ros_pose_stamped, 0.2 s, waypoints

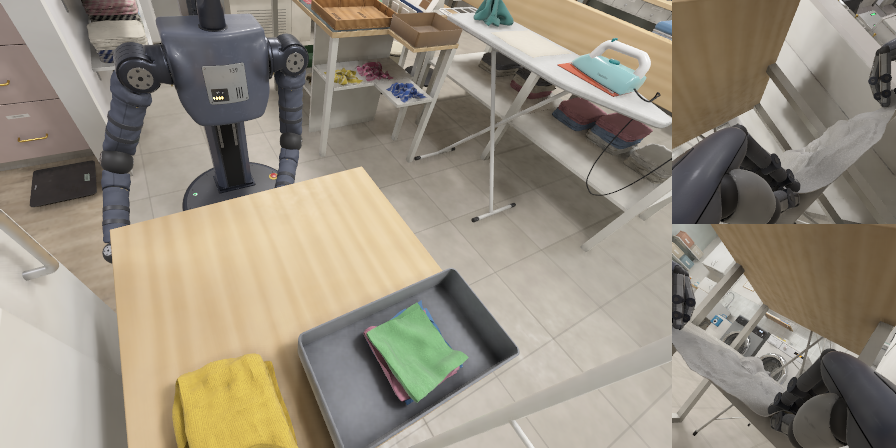R 508 -305 473, 62 49 -61, 48 38 79, 0, tips 14 42 124, 22 50 126, 3 49 126, -12 47 121, -27 49 109. L 508 -68 473, 60 -51 -62, -47 40 -79, 0, tips 15 -40 125, 22 -50 126, 4 -49 126, -12 -47 122, -28 -49 109. Base. Camera 1082 -160 1389, -52 36 -77, 44 89 12
right_pose: {position: {x: 0.5082, y: -0.3047, z: 0.4731}, orientation: {x: 0.392, y: 0.808, z: 0.396, w: 0.193}}
right_gripper: {position: 0.0000}
right_thumb: {thumb_x: 0.0136, thumb_y: 0.0420, thumb_z: 0.1243}
right_index: {index_x: 0.0217, index_y: 0.0502, index_z: 0.1256}
right_middle: {middle_x: 0.0028, middle_y: 0.0488, middle_z: 0.1262}
right_ring: {ring_x: -0.0124, ring_y: 0.0471, ring_z: 0.1212}
right_little: {little_x: -0.0271, little_y: 0.0486, little_z: 0.1093}
left_pose: {position: {x: 0.5080, y: -0.0685, z: 0.4732}, orientation: {x: -0.378, y: 0.815, z: -0.397, w: 0.185}}
left_gripper: {position: 0.0000}
left_thumb: {thumb_x: 0.0153, thumb_y: -0.0398, thumb_z: 0.1249}
left_index: {index_x: 0.0218, index_y: -0.0498, index_z: 0.1255}
left_middle: {middle_x: 0.0042, middle_y: -0.0490, middle_z: 0.1264}
left_ring: {ring_x: -0.0122, ring_y: -0.0473, ring_z: 0.1217}
left_little: {little_x: -0.0279, little_y: -0.0491, little_z: 0.1093}
base: {forward: 0.0000, left: 0.0000, turn_left: 0.000}

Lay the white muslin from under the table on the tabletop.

right_pose: {position: {x: 0.5081, y: -0.3049, z: 0.4734}, orientation: {x: 0.393, y: 0.810, z: 0.390, w: 0.190}}
right_gripper: {position: 0.0009}
right_thumb: {thumb_x: 0.0209, thumb_y: 0.0825, thumb_z: 0.0997}
right_index: {index_x: 0.0178, index_y: 0.0256, index_z: 0.1127}
right_middle: {middle_x: 0.0058, middle_y: 0.0347, middle_z: 0.1184}
right_ring: {ring_x: -0.0124, ring_y: 0.0474, ring_z: 0.1216}
right_little: {little_x: -0.0275, little_y: 0.0493, little_z: 0.1093}
left_pose: {position: {x: 0.5079, y: -0.0684, z: 0.4733}, orientation: {x: -0.381, y: 0.818, z: -0.391, w: 0.181}}
left_gripper: {position: 0.0003}
left_thumb: {thumb_x: 0.0207, thumb_y: -0.0820, thumb_z: 0.0997}
left_index: {index_x: 0.0180, index_y: -0.0263, index_z: 0.1132}
left_middle: {middle_x: 0.0049, middle_y: -0.0351, middle_z: 0.1185}
left_ring: {ring_x: -0.0122, ring_y: -0.0481, ring_z: 0.1217}
left_little: {little_x: -0.0277, little_y: -0.0493, little_z: 0.1093}
base: {forward: -0.0010, left: 0.0000, turn_left: 0.000}
